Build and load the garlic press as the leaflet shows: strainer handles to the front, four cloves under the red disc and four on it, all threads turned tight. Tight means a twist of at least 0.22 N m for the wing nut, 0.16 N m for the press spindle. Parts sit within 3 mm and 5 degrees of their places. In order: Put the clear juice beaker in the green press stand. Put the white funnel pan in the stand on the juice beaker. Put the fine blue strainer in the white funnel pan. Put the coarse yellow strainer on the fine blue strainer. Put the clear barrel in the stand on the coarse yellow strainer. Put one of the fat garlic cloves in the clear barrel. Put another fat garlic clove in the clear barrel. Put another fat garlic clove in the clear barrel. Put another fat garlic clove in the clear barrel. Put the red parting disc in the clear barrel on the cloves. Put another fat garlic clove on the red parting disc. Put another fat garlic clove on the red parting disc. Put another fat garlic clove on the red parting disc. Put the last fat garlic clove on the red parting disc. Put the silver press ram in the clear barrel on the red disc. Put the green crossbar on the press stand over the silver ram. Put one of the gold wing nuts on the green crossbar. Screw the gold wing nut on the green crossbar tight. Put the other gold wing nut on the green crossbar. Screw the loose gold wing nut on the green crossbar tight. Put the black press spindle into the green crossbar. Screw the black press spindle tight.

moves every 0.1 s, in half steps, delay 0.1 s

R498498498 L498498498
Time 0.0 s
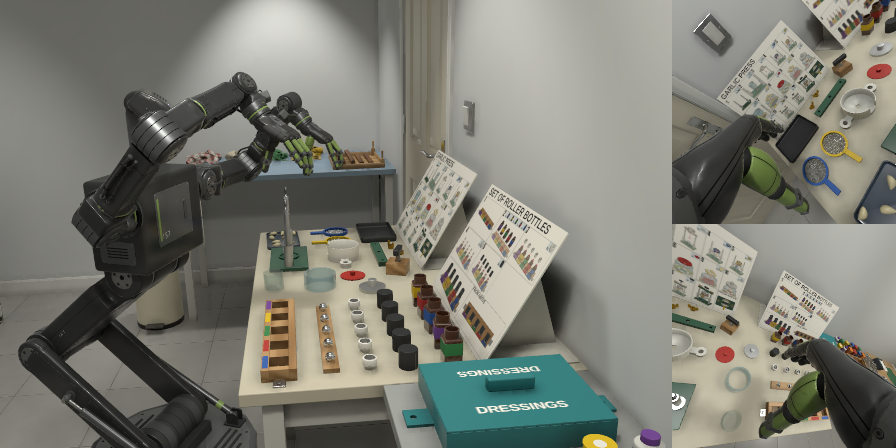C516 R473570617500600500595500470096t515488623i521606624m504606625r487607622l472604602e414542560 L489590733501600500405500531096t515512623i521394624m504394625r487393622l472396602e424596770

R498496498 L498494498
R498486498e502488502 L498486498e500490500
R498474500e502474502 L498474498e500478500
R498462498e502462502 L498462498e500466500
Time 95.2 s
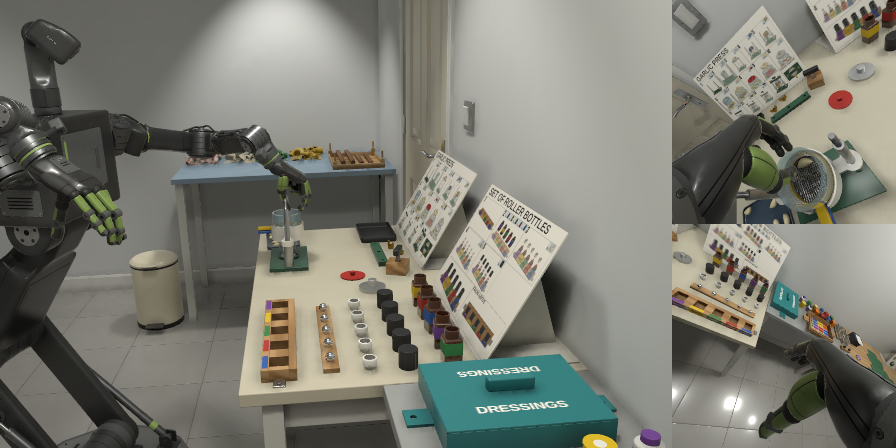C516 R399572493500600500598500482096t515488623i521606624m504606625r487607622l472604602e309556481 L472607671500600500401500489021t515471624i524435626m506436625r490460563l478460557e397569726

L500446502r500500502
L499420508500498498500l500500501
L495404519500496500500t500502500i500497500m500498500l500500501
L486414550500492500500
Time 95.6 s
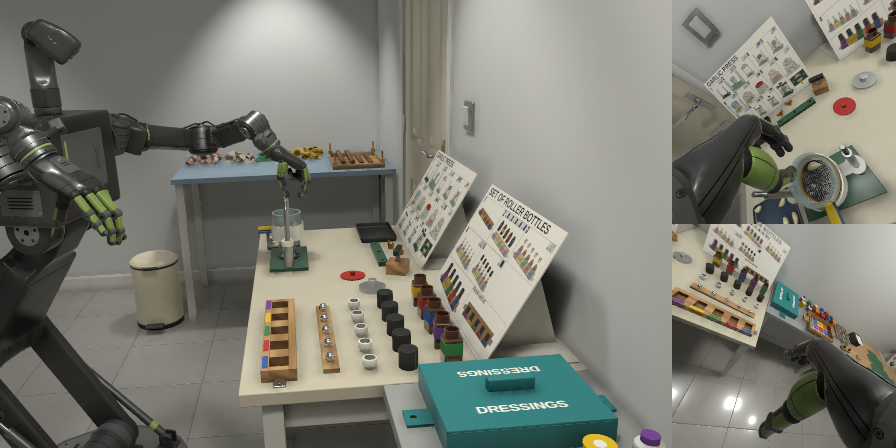C516 R399572493500600500598500482096t515488623i521606624m504606625r487607622l472604602e309556481 L472595672500600500401500488020t515471624i524436626m506436625r490460565l478460558e398566726

L479440584500486500500t500502500m500498500
L473482607500480500500
L472518617500478500500l501501501
L473548611500480500500
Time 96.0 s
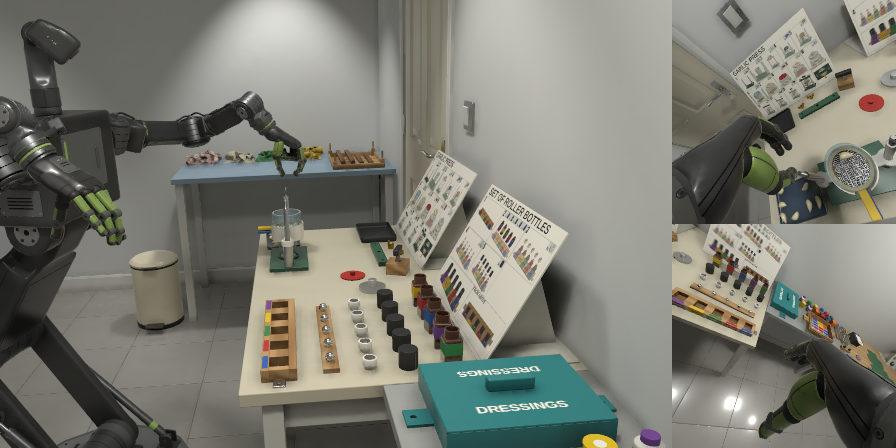C516 R399572493500600500598500482096t515488623i521606624m504606625r487607622l472604602e309556481 L468586691500600500403500476025t515473624i524433626m506433626r490460566l478460559e390561733

L475564597500482500500
L480574576500486500500
L486580552500490500500
L491584533
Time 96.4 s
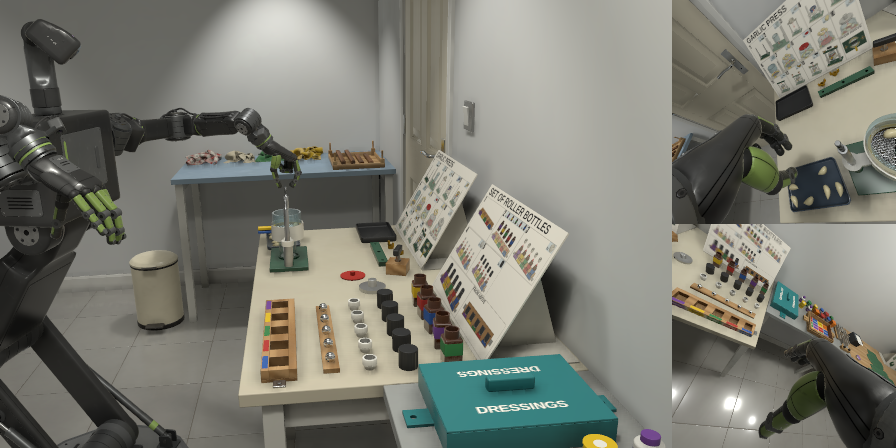C516 R399572493500600500598500482096t515488623i521606624m504606625r487607622l472604602e309556481 L463601710500600499406500465025t515473624i524433626m506433626r490460566l479461560e374557741

L493588521502498498500
L495590509
L495588503500498500500
L498576500
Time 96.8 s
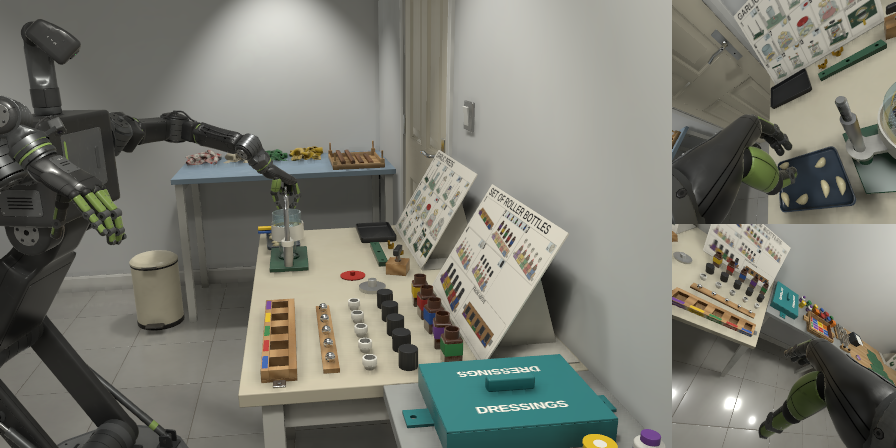C516 R399572493500600500598500482096t515488623i521606624m504606625r487607622l472604602e309556481 L463620713500600500407500463025t515473624i524433626m506433626r490460566l479461560e372557741

L498560500500500500500
L498534500
hold
hold
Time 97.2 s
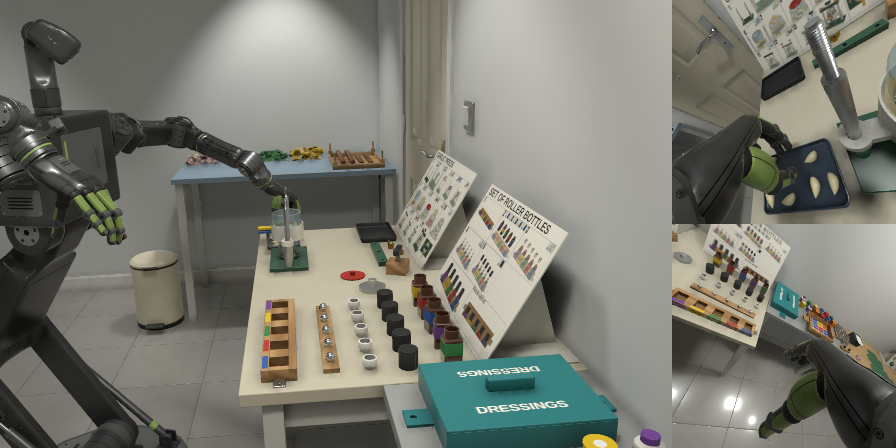C516 R399572493500600500598500482096t515488623i521606624m504606625r487607622l472604602e309556481 L463631713500600499407500463025t515473624i524433626m506433626r490460566l479461560e374561740

hold
hold
L500498500
L502498498
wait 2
